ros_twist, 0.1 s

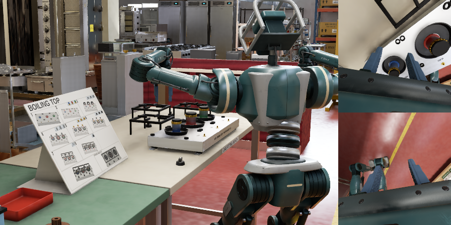R 385 -362 1010, -1 -1 -100, -1 -100 1, 58. L 384 362 1012, -1 0 -100, 0 -100 0, 53. Base. Camera -1756 911 1362, 95 -26 -18, -26 -97 0

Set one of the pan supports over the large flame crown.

right_twist: {linear: {x: 0.000, y: 0.000, z: 0.000}, angular: {x: 0.00, y: 0.00, z: 0.00}}
right_gripper: {position: 0.058}
left_twist: {linear: {x: 0.000, y: 0.000, z: 0.000}, angular: {x: 0.00, y: 0.00, z: 0.00}}
left_gripper: {position: 0.053}
cmd_vel: {linear: {x: 0.000, y: 0.000}, angular: {z: 0.05}}
